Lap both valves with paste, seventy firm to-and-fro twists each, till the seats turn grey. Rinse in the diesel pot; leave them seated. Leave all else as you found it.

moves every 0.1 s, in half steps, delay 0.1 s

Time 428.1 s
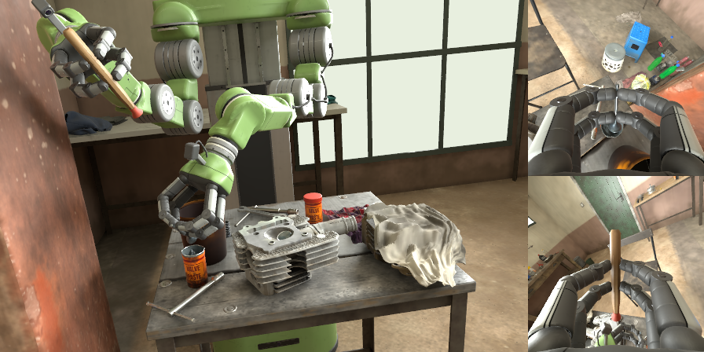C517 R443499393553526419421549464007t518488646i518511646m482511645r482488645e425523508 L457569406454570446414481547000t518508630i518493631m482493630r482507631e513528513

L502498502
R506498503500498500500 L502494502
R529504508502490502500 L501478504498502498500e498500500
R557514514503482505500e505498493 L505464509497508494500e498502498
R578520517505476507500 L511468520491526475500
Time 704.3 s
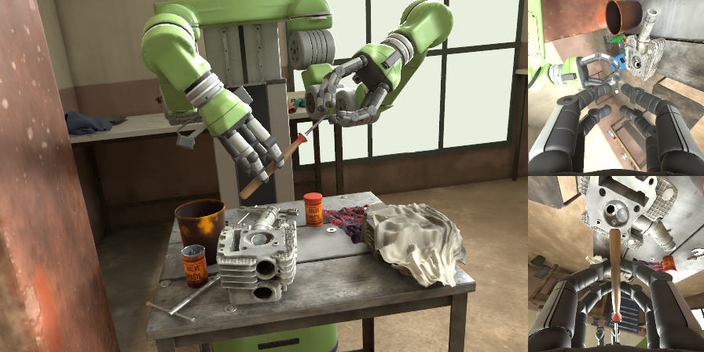C517 R497546415554584502465521591007t518488646i518511646m482511646r482488645e450519486 L528525426424552461559580492013t519514646i518486646m482485646r482514646e555537510

hold
L498498502t500496500i500504500m500504500r500495500
hold
Lt500495500m500504500r500495500
Lt500495500i500504500m500505500r500494500
Rt500525486m500465477 Lt500496500i500504500r500495500
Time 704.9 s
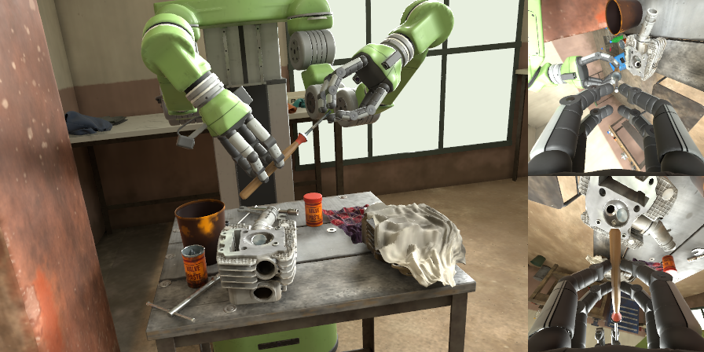C517 R497546415554584502465521591007t518488646i518511646m482511646r482488645e450519486 L528525425424552461559580492005t519510646i518489646m482489646r482510647e555537510

Lt500495500i500504500m500505500r500494500
Lt500501500i500499500m500505500
Lt500497498i500504498m500503498r500496498
Lt500493496i500511495m500509495r500490494
Lt500488494i500517492m500515492r500484491
hold
Lm500515493
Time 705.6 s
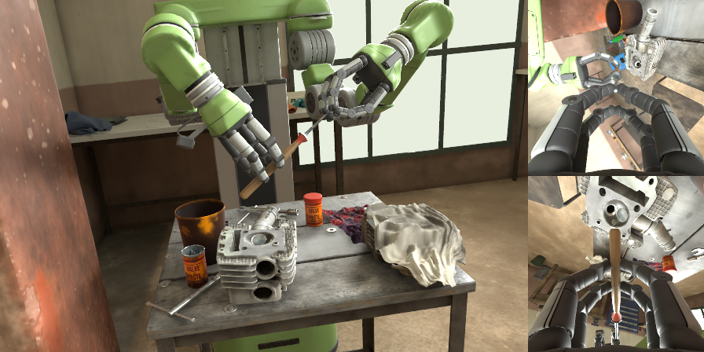C517 R497546415554584502465521591007t518488646i518511646m482511646r482488645e450519486 L528525425424552461559580492000t519507646i518491646m482494646r482504646e555537510

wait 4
R499498504497502506500
R499496504497502510500
R499496504496502512500
R499496504496504512500
R499498504497504510500
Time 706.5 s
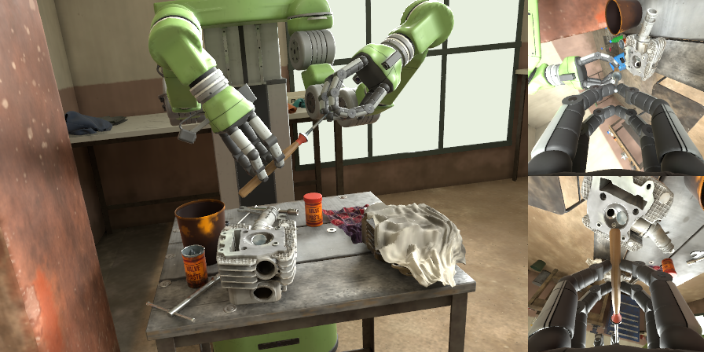C517 R497545415548588499465520591007t518488646i518511646m482511645r482488645e451518486 L528525425424552461559580492000t519507646i518492646m482494646r482504646e555537510

R500498502499502508500 Lt500491496i500513494m500512494r500488494
R500498502499502510500
R499498504497504510500
R499498504497504508500 Lt500490495m500513494r500487493
R499498504497502508500 Li500514494r500486493
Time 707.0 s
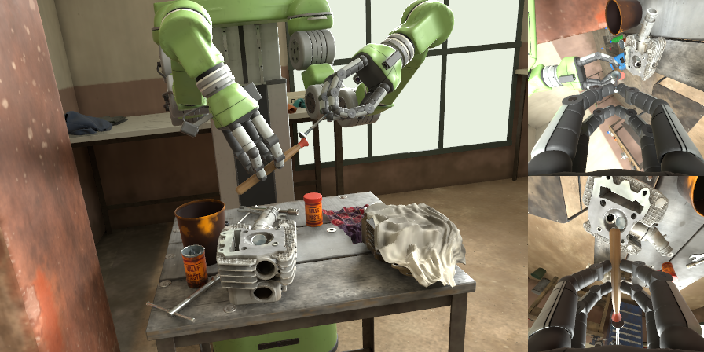C517 R497545415542591496466519592007t518488646i518511646m482511645r482488645e453518487 L528525425424552461559580492000t519507646i518492646m482494646r482505646e555537510

R499496504497502510500
R500496502497504508500
R500496502499502504500 Li500515493
R497498504500500502500
hold
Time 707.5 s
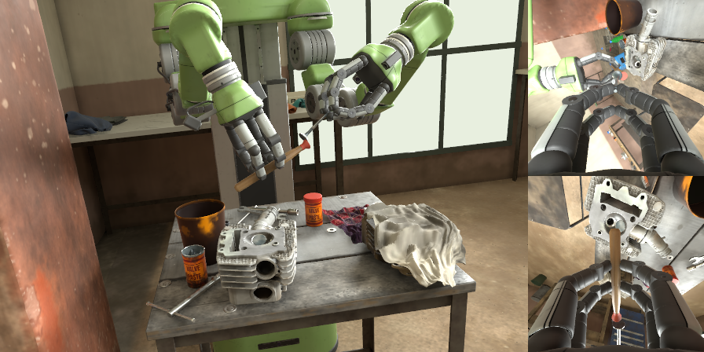C517 R497545415536593494467519592007t518488646i518511646m482511645r482488645e455517488 L528525425424552461559580492000t519507646i518491646m482494646r482504646e555537510

hold
R490504499
R481512493
R471514490 L498500502
R463512491
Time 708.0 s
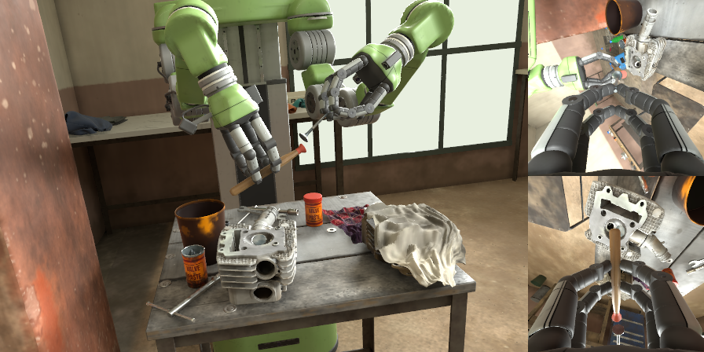C517 R495547414536593494466519592007t518488646i518511646m482511645r482488645e455518487 L528525425424552461559580492000t519507646i518491646m482494646r482504646e555537510

R453508491
R447504493 L497498504
R440502494 L493500505503502494500
R432502495 L489504507503502490500
R426500492 L483506506504502486500
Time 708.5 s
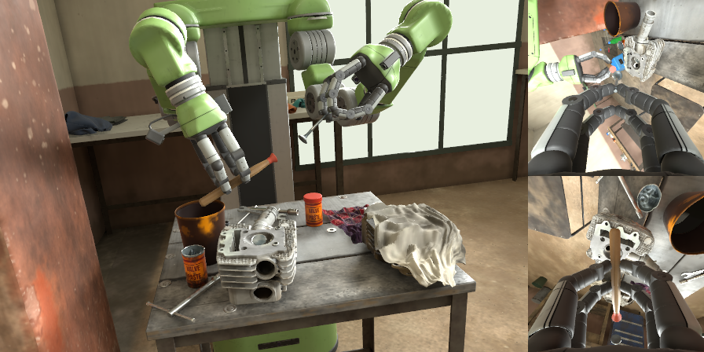C517 R481549411536593494466519592007t518488646i518511646m482511645r482488645e448519486 L527526426425554462561579492000t519507646i518491646m482494646r482504646e555536510

R420498491 L481510507506504483500
R418496493 L477512509509504479500
R416498493 L472514510509504477500
R416498493 L470514510508506473500
R418498493 L470518510510506471500
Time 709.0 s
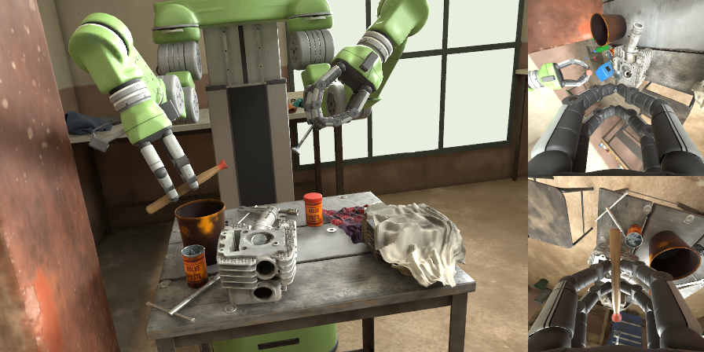C517 R459549408536593494466519592007t518488646i518511646m482511645r482488645e437518485 L521530428435569469574567495000t519507646i518491646m482494646r482504646e549533508

R422500493 L468518512510506471500e462470495
R428498494 L466520511510506471500
R436498495 L466520513512506469500
R448500497 L466522513513506467500
R470496500 L466518511510506469500
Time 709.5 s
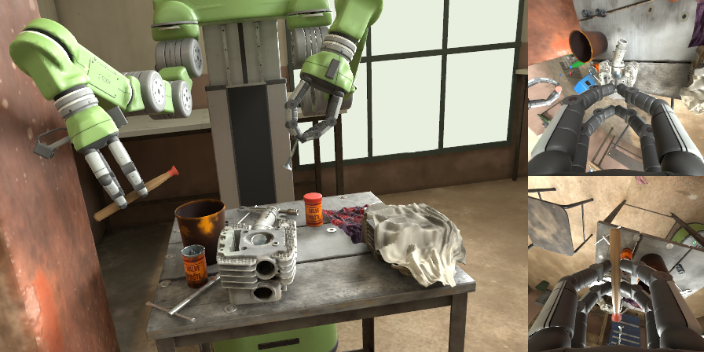C517 R439549405536593494466519592007t518488646i518511646m482511645r482488645e427514483 L513536430456588481590544496000t519507646i518491646m482494646r482504646e539526507

L468520512510506469500
L470518514510506471500
L470518514510506473500
L472516512510506473500
R502498502 L474516511509504475500
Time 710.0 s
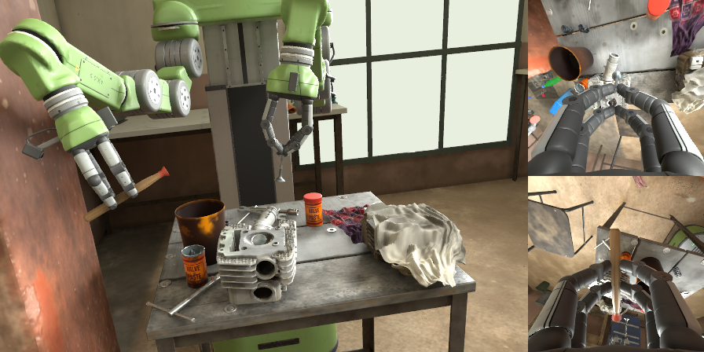C517 R437549405536593494466519592007t518488646i518511646m482511645r482488645e425513482 L504542433481598492598519493000t519507646i518491646m482494646r482504646e527518506

L477512509507504479500
L479512509506504483500
L485510508504504484500
L489506507504502488500
L493502505
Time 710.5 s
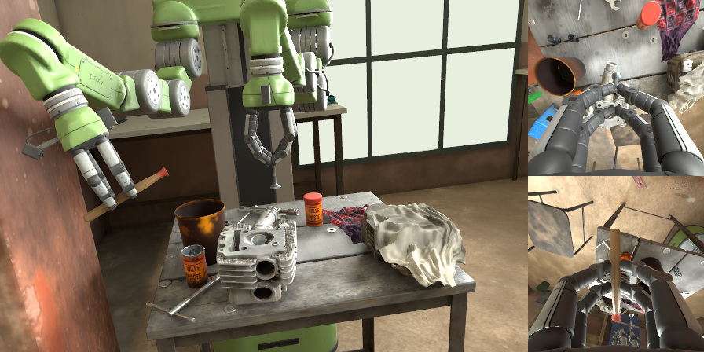C517 R437549405536593494466519592007t518488646i518511646m482511645r482488645e425513482 L499546435499600499600501490000t519507646i518491646m482494646r482504646e518513506

L499500504500500498500
hold
Le503488505
Re501502496 Le502486502
hold
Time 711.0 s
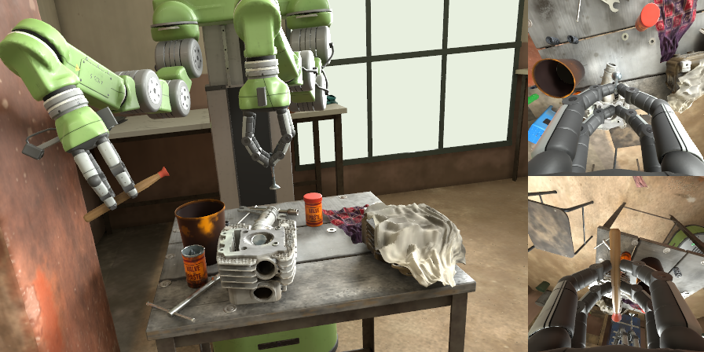C517 R437549405536593494466519592007t518488646i518511646m482511645r482488645e425513482 L498546435501600500600499490000t519507646i518491646m482494646r482504646e517512506

hold
hold
hold
hold
R503496505 L504498503
hold
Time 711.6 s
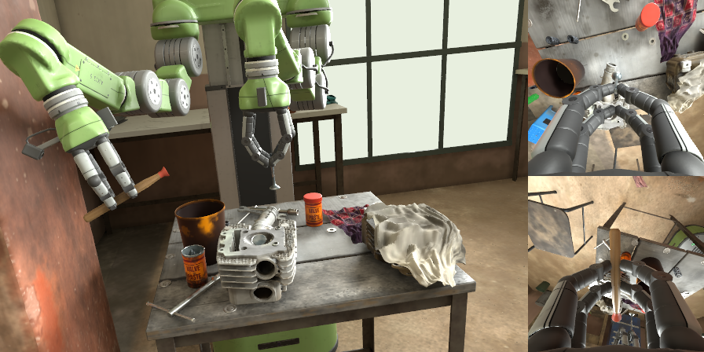C517 R437549405536593494466519592007t518488646i518511646m482511645r482488645e425513482 L498547435500600500600500490000t519507646i518491646m482494646r482504646e517510506

hold
L503500505
hold
hold
L494496503
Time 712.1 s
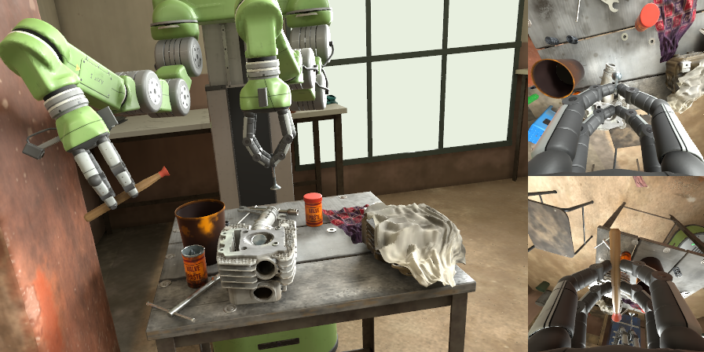C517 R437549405536593494466519592007t518488646i518511646m482511645r482488645e425513482 L499547435500600500600500490000t519507646i518491646m482494646r482504646e517510506

L481498503
L469498506
L456498508
L446498509
L442500508
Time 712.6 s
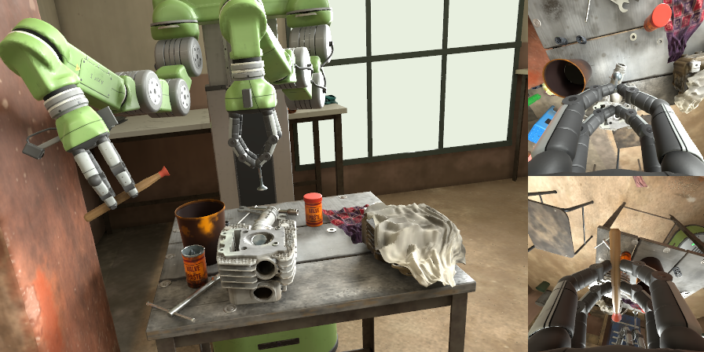C517 R437549405536593494466519592007t518488646i518511646m482511645r482488645e425513482 L491547436501600500600499490000t519507646i518491646m482494646r482504646e514509506

L438500510
L436498509
L434498509
L438498508
L446498509e469500492
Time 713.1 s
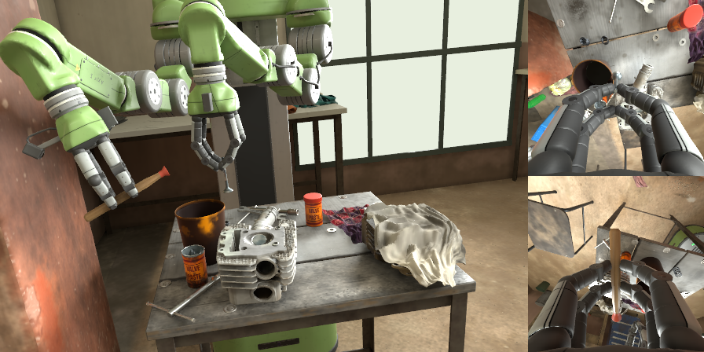C517 R437549405536593494466519592007t518488646i518511646m482511645r482488645e425513482 L475547437501600500600499490000t519507646i518491646m482494646r482504646e505507505

L455500508
L463504507
R504496503 L473508506
L483520506
L492528503
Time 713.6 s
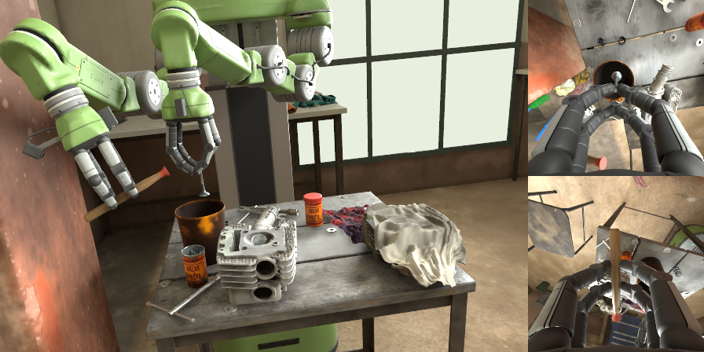C517 R437549405536593494466519592007t518488646i518511646m482511645r482488645e425514482 L462548439501600500600499490000t519507646i518491646m482494646r482504646e498507504

L499538504t500491496i500516492
L502542502
L502538502
L502530502
L503516505
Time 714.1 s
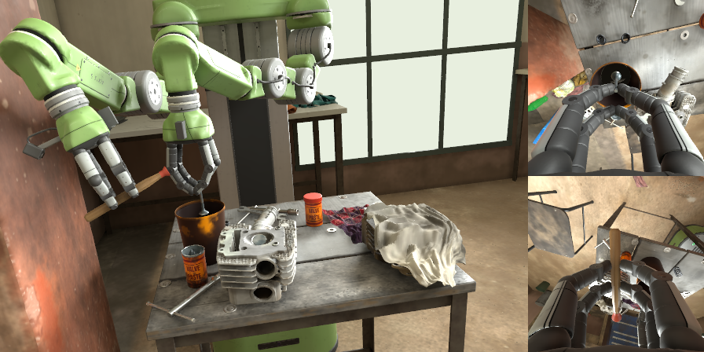C517 R437549405536593494466519592007t518488646i518511646m482511645r482488645e425514482 L461559438501600500600499490000t519507646i518492646m482494646r482504646e497514504

L503504505
hold
hold
L502512502
L502526502
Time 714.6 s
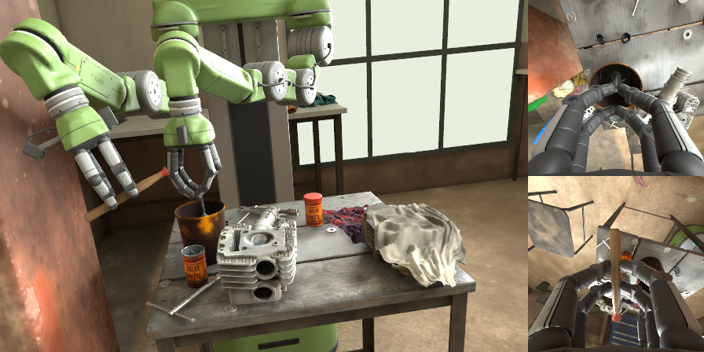C517 R437549405536593494466519592007t518488646i518511646m482511645r482488645e425514482 L461561438500600500600499490000t519507646i518492646m482494646r482504646e498516505

L502534502
L502536502
L501538504
L501534504
L501528504
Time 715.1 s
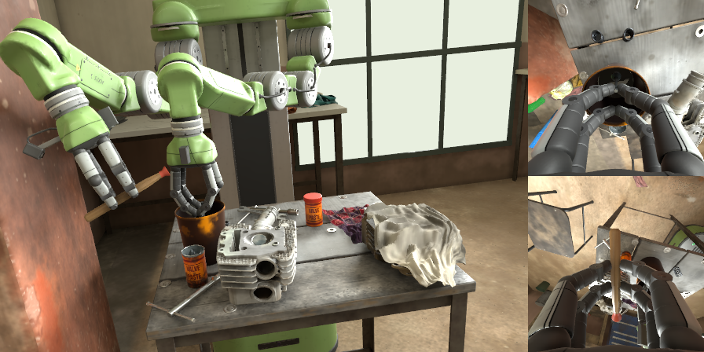C517 R437549405536593494466519592007t518488646i518511646m482511645r482488645e425514482 L461571438500600500600499490000t519507646i518492646m482494646r482504646e498522505

L504520503
hold
hold
hold
hold
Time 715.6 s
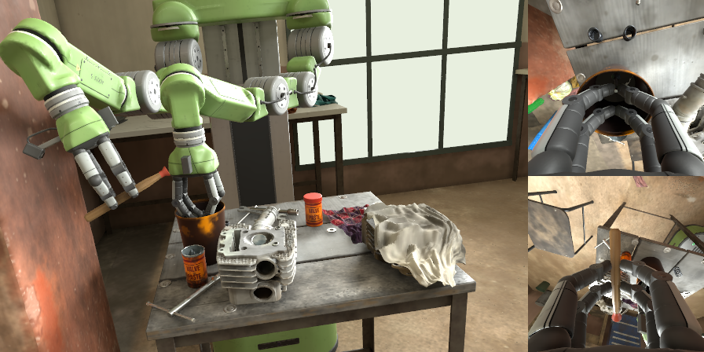C517 R437549405536593494466519592007t518488646i518511646m482511645r482488645e425514482 L461575438501600500600499490000t519507646i518492646m482494646r482504646e498525506

L502504502
L502508502500508500500
L502504502501542496500
L502498502499572490500
L501498504499556492500t500490495m500514493r500485492
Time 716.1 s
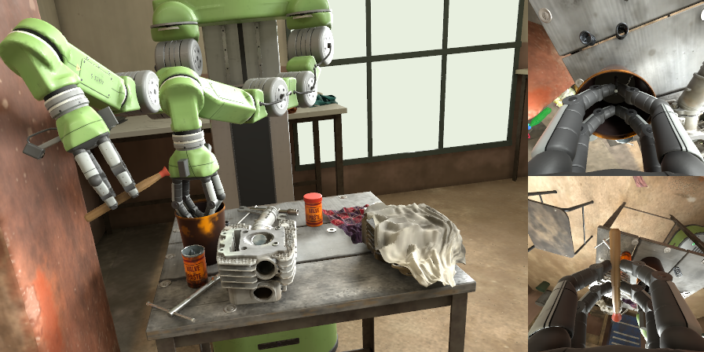C517 R437549405536593494466519592007t518488646i518511646m482511645r482488645e425514482 L461576438503600500595497470000t519507646i518492646m482494646r482504646e498525505

L501498504500514498500
L501498504499460506500e505502497
L502498502498420512500
L502498502500404514500
L501498504502406512500
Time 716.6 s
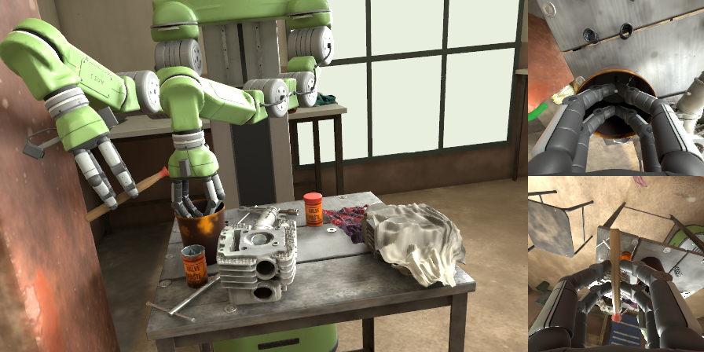C517 R437549405536593494466519592007t518488646i518511646m482511645r482488645e425514482 L461576438500600499600500492000t519507646i518492646m482494646r482504646e498526506

L501498504503440508500
L502498502502486502500
L504498503499540494500
L504498503497580490500
L502498502498598488500
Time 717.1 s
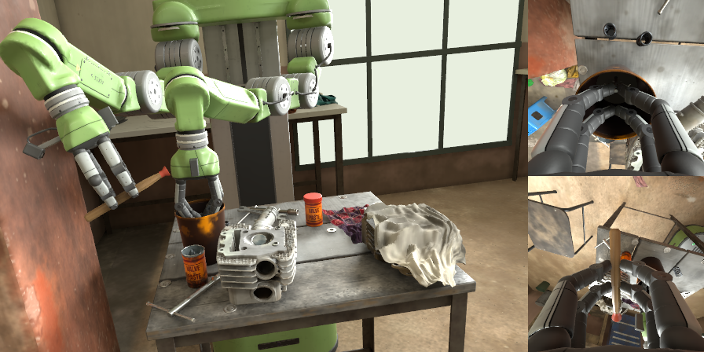C517 R437549405536593494466519592007t518488646i518511646m482511645r482488645e425514482 L461576438498600500600502507000t519507646i518492646m482494646r482504646e499525506

L501498504500594488500
L501498504501558492500
Re500498498 L501498504500514498500e497504495
L502498502499462506500
Ri499464476m499466478r499535479 L502498502499420510500
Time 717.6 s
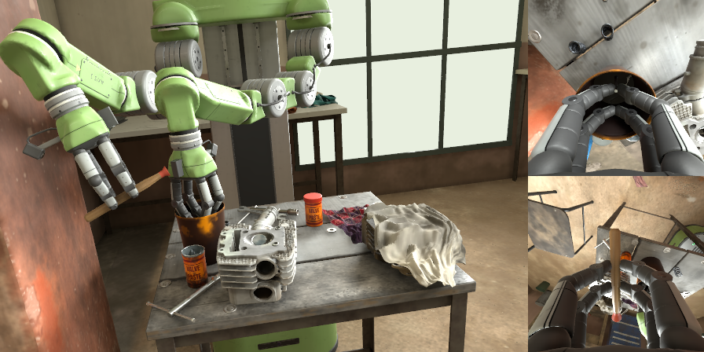C517 R437549405536593494467519592007t518488646i518511646m482511645r482488645e425514482 L461576438504600499591496459000t519507646i518492646m482494646r482504646e496526505

L502496502500402512500
L503498505502406512500
L504498503501442508500
L502498502500486502500
L502498502499538496500
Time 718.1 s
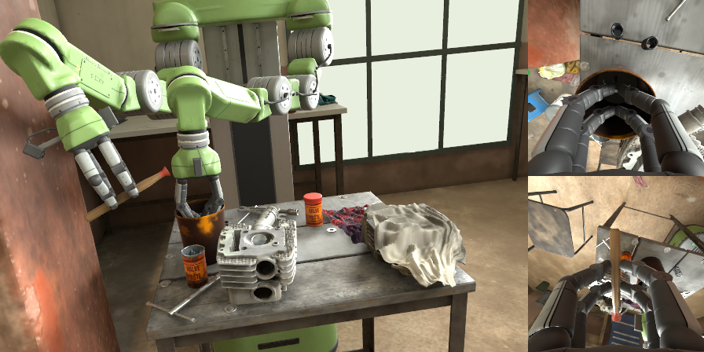C517 R437549405536593494466519592007t518488646i518511646m482511645r482488645e425513482 L461576438496600500596504527000t519507646i518492646m482494646r482504646e500525506

L501498504497574492500
L502498502499556494500
L502498502499520496500
hold
L501498504500500500500
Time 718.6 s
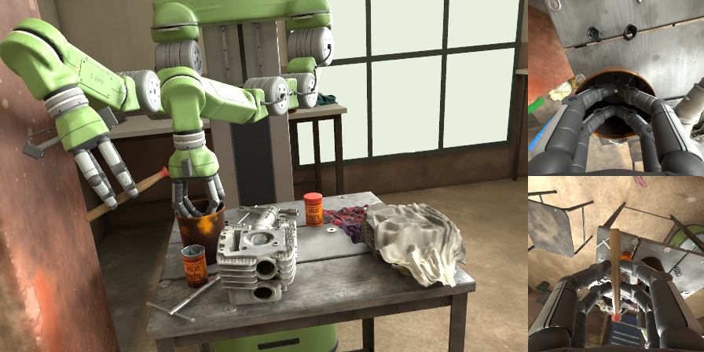C517 R437549405536593494466519592007t518488646i518511646m482511645r482488645e425513482 L461576438501600499599499490000t519507646i518492646m482494646r482504646e498525506

L501498504500506500500
L504498503501542496500
L504498503501574490500
L502496502501556492500
L501498504500514498500
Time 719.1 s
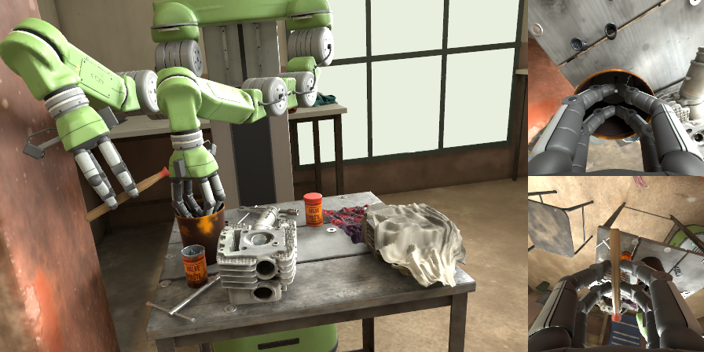C517 R437549405536593494466519592007t518488646i518511646m482511645r482488645e425513482 L461576438505600499590495457000t519507646i518492646m482494646r482504646e497525505

L501498504499460506500
L501500504498418512500
L502498502500402514500
L502498502502406512500
L502498502503442506500
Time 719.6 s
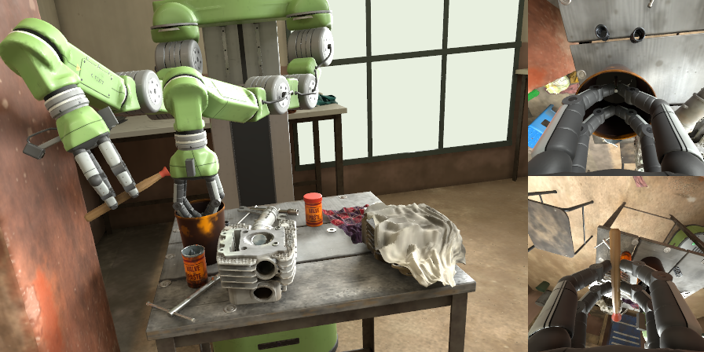C517 R437549405536593494466519592007t518488646i518511646m482511645r482488645e425513482 L461576438497600500599503511000t519507646i518492646m482494646r482504646e499524506

L502498502502488502500
L502496502499540496500
L502496502495580489500
L501498504498596488500
L503500505500594488500
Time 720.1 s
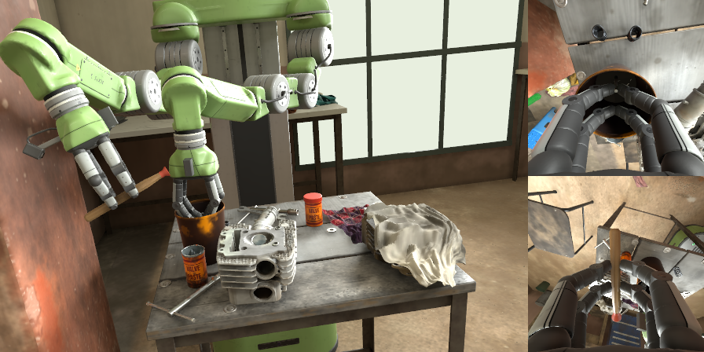C517 R437549405536593494466519592007t518488646i518511646m482511645r482488645e425513482 L461576438500600500599499488000t519507646i518492646m482494646r482504646e498524506

L504498503501560492500
L504498503500514498500
L502498502499460506500
L501498504499420510500
L501496504500402512500
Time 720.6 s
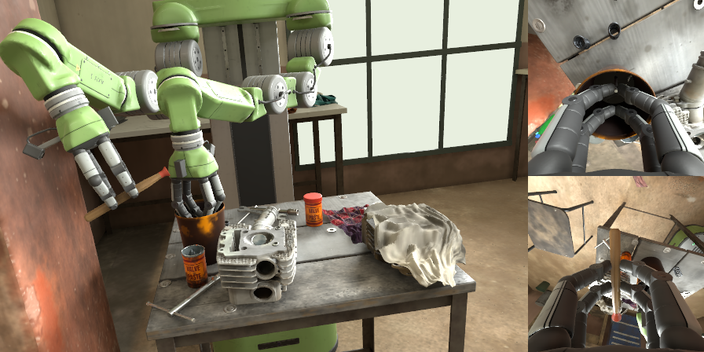C517 R437549405536593494466519592007t518488646i518511646m482511645r482488645e425513482 L461576438502600500597498474000t519507646i518492646m482494646r482504646e497524505

L501498504502406512500
L502498502503442508500
L502498502500488502500
L502498502499540496500
L502498502497572492500
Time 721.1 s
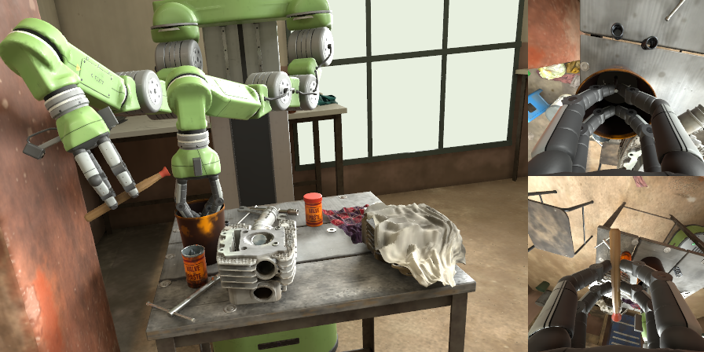C517 R437549405536593494466519592007t518488646i518511646m482511645r482488645e425513482 L461576438496600500597504526000t519507646i518492646m482494646r482504646e500522506

L502486502497556494500
L503474505
L503462505
L501456504
L502452502
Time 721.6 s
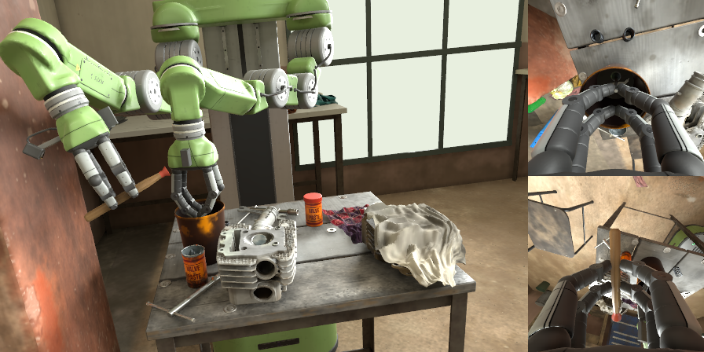C517 R437549405536593494466519592007t518488646i518511646m482511645r482488645e425513482 L461570439500600499600500490000t519507646i518492646m482494646r482504646e498520506

L502454502
L501464504
L501472504
L502484502
hold
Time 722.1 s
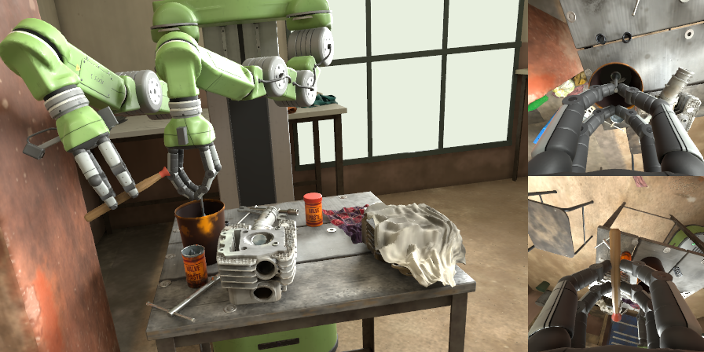C517 R437549405536593494466519592007t518488646i518511646m482511645r482488645e425513482 L461561438500600499600500490000t519507646i518492646m482494646r482504646e498513506

hold
L503512505
L503526505
L502540502
L502544502
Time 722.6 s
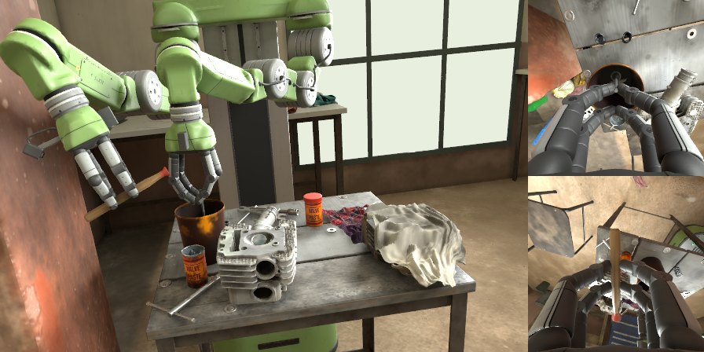C517 R437549405536593494466519592007t518488646i518511646m482511645r482488645e425513482 L461564439500600500600500490000t519507646i518492646m482494646r482504646e498515506

L502544502
L502540502
L502530502
L502518502500508498500
L502508502499542494500
